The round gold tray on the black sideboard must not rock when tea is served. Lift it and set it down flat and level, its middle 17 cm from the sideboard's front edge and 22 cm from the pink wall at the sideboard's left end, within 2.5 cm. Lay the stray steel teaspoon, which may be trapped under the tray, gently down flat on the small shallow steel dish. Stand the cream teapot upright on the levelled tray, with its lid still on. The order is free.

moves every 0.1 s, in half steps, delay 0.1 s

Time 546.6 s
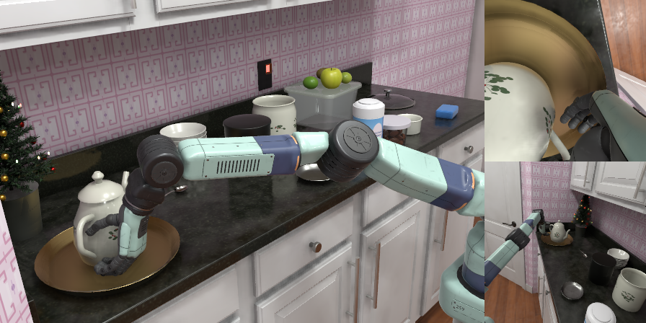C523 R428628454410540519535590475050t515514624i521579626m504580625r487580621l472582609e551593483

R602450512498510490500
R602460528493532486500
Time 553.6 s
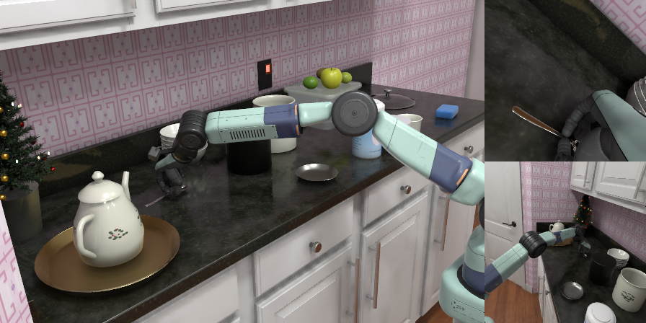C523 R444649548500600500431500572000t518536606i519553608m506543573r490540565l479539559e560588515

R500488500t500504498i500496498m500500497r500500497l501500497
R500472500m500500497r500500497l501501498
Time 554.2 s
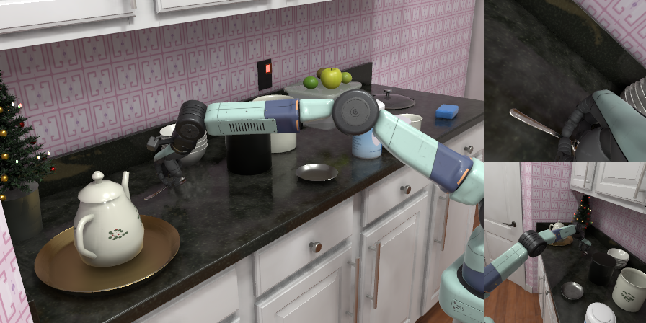C523 R444641548500600500431500572000t517537606i519552608m506543567r490540560l479540554e560587514

hold
Rt501504498m500501498r499501499l500501499
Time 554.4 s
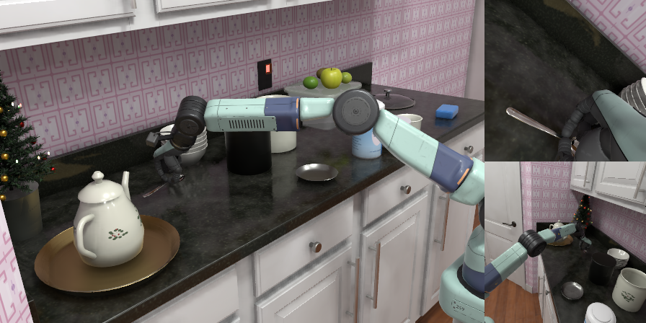C523 R444640548500600500431500572000t517537606i519552608m506543566r490541559l479540553e560587514

hold
hold
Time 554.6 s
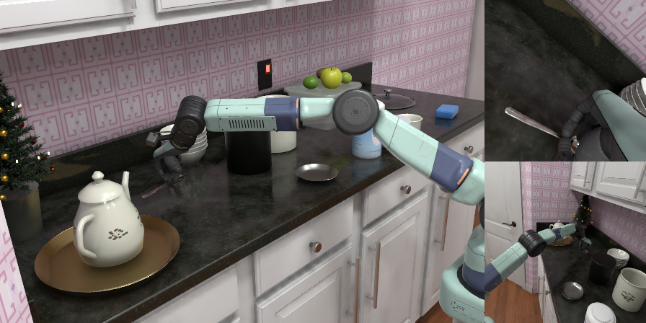C523 R444640548500600500431500572000t517537606i519552608m506544565r490541558l478541553e560587514

R521496499r500501499
R552490499500502503500
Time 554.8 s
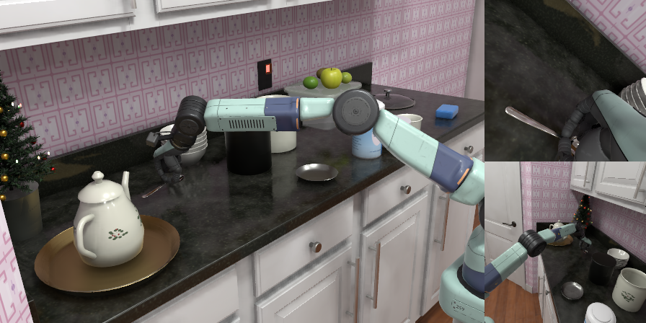C523 R445640548500600500431500572000t517537606i519552608m507544565r490541558l478541553e561586514

R598482501501506506500
R633478499501508506500e625362506
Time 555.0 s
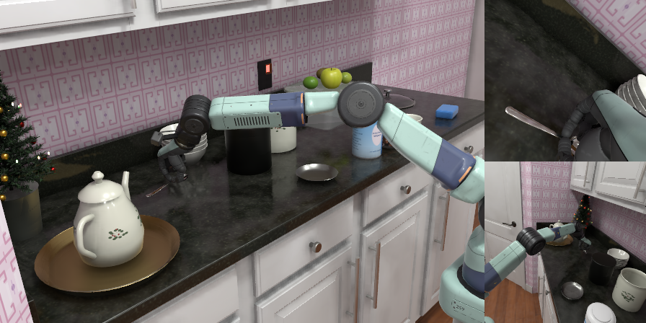C523 R451639548499600500432499573000t517537606i519552608m506544565r490542558l478541553e567578515

R658476501499508507500
R668476502499508507500
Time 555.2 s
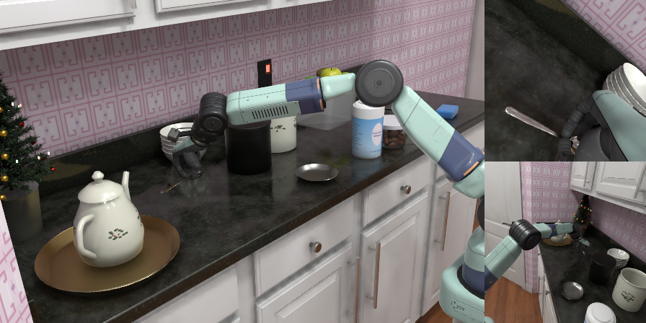C523 R463637548496600501434497575000t517537606i519552608m507544565r490542558l478541553e579566515

R671480504499508507500
R671486510501510506500
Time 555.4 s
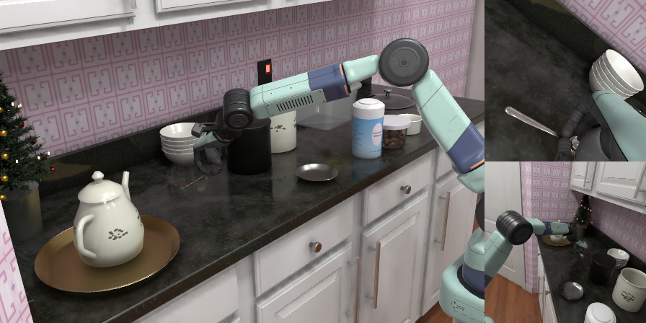C523 R477635548493600501436495576000t517537606i519552608m507544565r490542558l478541553e591556513

R670492521499510507500
R669498529501510508500e626438452
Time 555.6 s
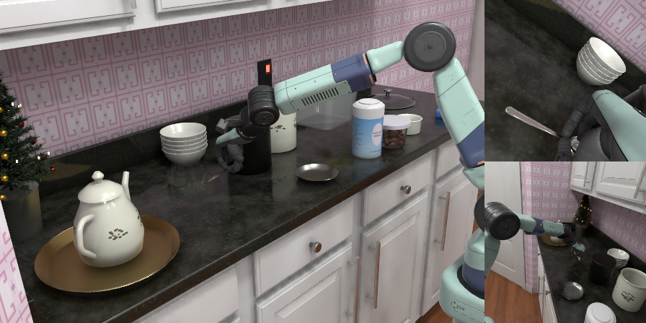C523 R491634549491600501438494578000t517537606i519552608m507544565r490542558l478541553e602549508

R666504542499512510500e618450452
R662510546499512510500e608462449
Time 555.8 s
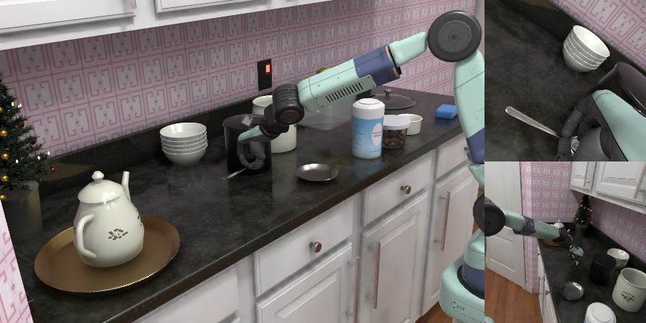C523 R505634553488599502441491580000t517537606i519552608m507544565r490542558l478541553e613544504

R660514555499512510500e593470447
R657516558499512510500e583478447
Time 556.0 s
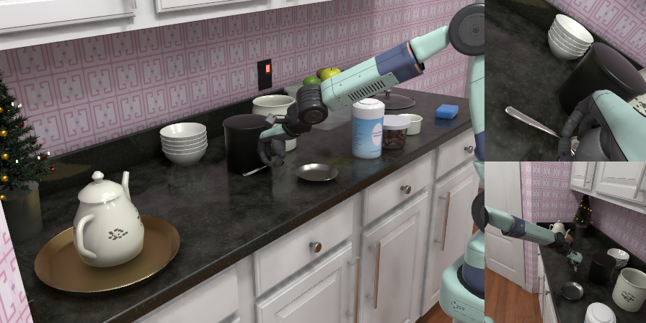C523 R518635557485599502444490582000t517537606i519552608m507544565r490542558l478541553e621541500

R643522554501512508500
R619528547501510508500
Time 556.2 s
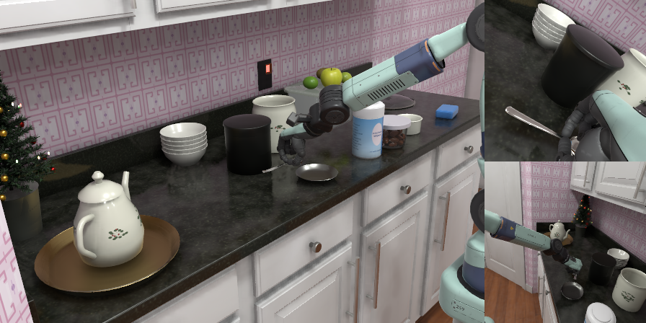C523 R531636562482598503447488584000t517537606i519552608m507544565r490542558l478541553e627540496

R584540534
R555548522500504503500
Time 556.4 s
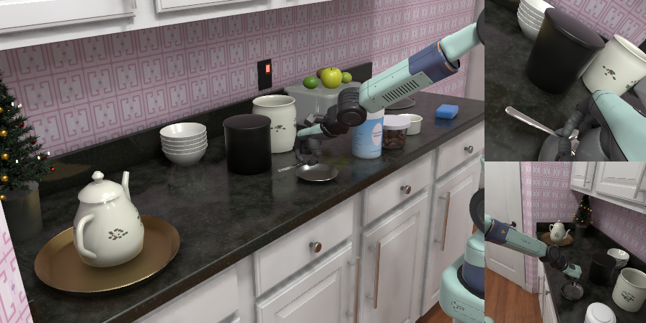C523 R540639565479598503449486585000t517537606i519552608m507544565r490542558l478541553e630539493

R528548510
R512540505
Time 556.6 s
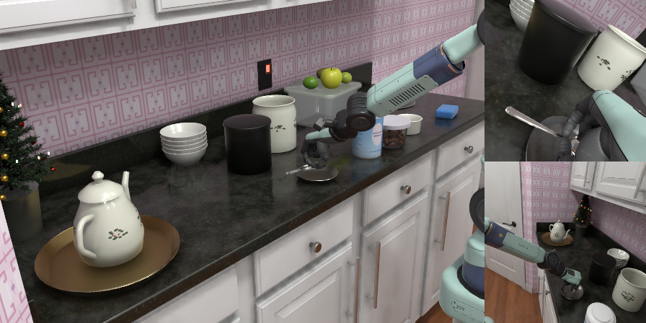C523 R543643567479598503450486586000t517537606i519552608m507544565r490542558l478541553e629539494

R504526501
hold
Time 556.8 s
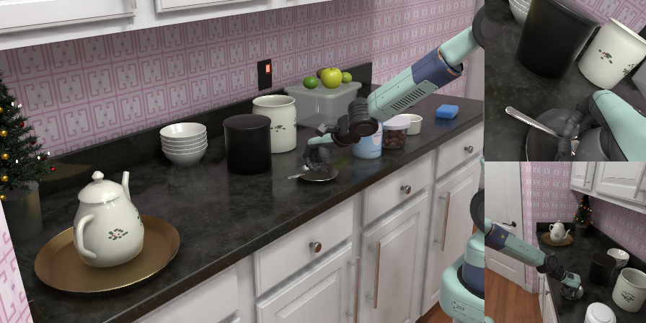C523 R543646567479598503450486586000t517537606i519552608m507544565r490542558l478541553e627540495

hold
R500504500
